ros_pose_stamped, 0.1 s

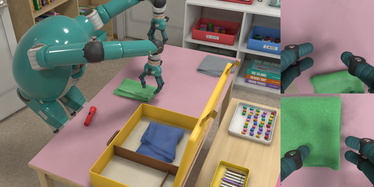R 561 -12 56, -11 0 -99, 99 -7 -11, 50, tips 0 -34 145, 12 33 146, -12 33 146. L 502 230 179, -1 -1 -100, 94 -34 -1, 39, tips 0 28 146, 12 -28 147, -12 -27 146. Base. Camera 1080 -1262 978, -34 74 -58, 91 41 -1
right_pose: {position: {x: 0.5609, y: -0.0121, z: 0.0564}, orientation: {x: -0.731, y: -0.680, z: 0.042, w: 0.040}}
right_gripper: {position: 0.0497}
right_thumb: {thumb_x: 0.0000, thumb_y: -0.0339, thumb_z: 0.1454}
right_index: {index_x: 0.0115, index_y: 0.0329, index_z: 0.1463}
right_middle: {middle_x: -0.0115, middle_y: 0.0328, middle_z: 0.1464}
left_pose: {position: {x: 0.5025, y: 0.2296, z: 0.1792}, orientation: {x: -0.818, y: -0.575, z: 0.005, w: 0.000}}
left_gripper: {position: 0.0386}
left_thumb: {thumb_x: 0.0000, thumb_y: 0.0282, thumb_z: 0.1457}
left_index: {index_x: 0.0115, index_y: -0.0276, index_z: 0.1467}
left_middle: {middle_x: -0.0115, middle_y: -0.0274, middle_z: 0.1463}
base: {forward: 0.0000, left: 0.0000, turn_left: 0.000}

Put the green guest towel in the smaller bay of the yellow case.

right_pose: {position: {x: 0.5604, y: -0.0112, z: 0.0474}, orientation: {x: -0.731, y: -0.680, z: 0.041, w: 0.040}}
right_gripper: {position: 0.0501}
right_thumb: {thumb_x: 0.0000, thumb_y: -0.0337, thumb_z: 0.1454}
right_index: {index_x: 0.0115, index_y: 0.0327, index_z: 0.1463}
right_middle: {middle_x: -0.0115, middle_y: 0.0333, middle_z: 0.1464}
left_pose: {position: {x: 0.5025, y: 0.2295, z: 0.1791}, orientation: {x: -0.818, y: -0.575, z: 0.005, w: 0.000}}
left_gripper: {position: 0.0382}
left_thumb: {thumb_x: 0.0000, thumb_y: 0.0287, thumb_z: 0.1456}
left_index: {index_x: 0.0115, index_y: -0.0273, index_z: 0.1466}
left_middle: {middle_x: -0.0115, middle_y: -0.0279, middle_z: 0.1465}
